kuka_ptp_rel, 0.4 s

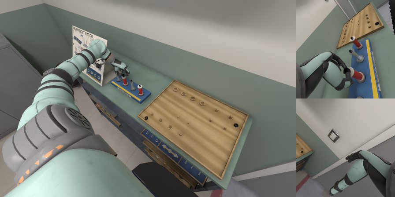R joints 103 99 -51 105 140 -117 75, 406 -351 507, 0 0 -100, 100 0 0, 81, tips 13 -10 103, 18 89 104, 3 90 105. L joints 21 74 -12 59 139 -91 -53, 431 566 94, 0 0 -100, -61 79 0, 6, tips 14 -25 91, 15 -51 91, 6 -37 54. Torso joints 279. Base. Head 40 47. Camera 99 52 581, 45 44 -77, 64 -76 -6

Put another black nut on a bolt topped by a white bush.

R: PTP_REL {A1 -0.07, A2 -0.07, A3 -0.02, A4 -0.12, A5 -0.09, A6 0.06, A7 -0.10}
L: PTP_REL {A1 0.05, A2 0.01, A3 -0.02, A4 0.05, A5 -0.04, A6 -0.02, A7 0.10}
L: GRIP(5.5)
L: SET_thumb({thumb_x 0.0, thumb_y 3.4, thumb_z 1.4})
L: SET_index({index_x -1.6, index_y -4.7, index_z 2.3})
